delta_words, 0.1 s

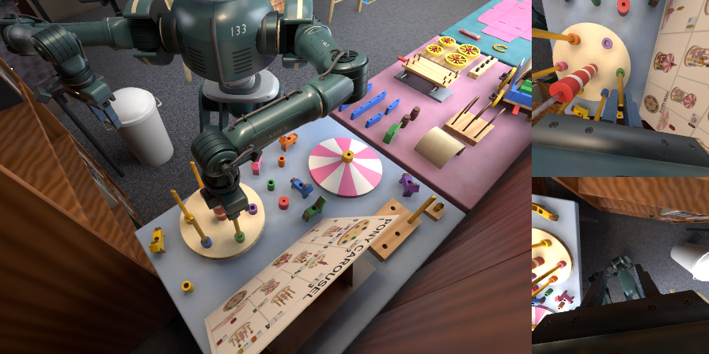R -437 501 531, 0 100 0, -87 0 49, 49. L -96 552 279, 0 100 0, 53 0 -85, 11. Base. Camera 750, -3 83 56, 100 3 0

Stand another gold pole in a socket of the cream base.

R right 0 L down 7 close 11 B500500500
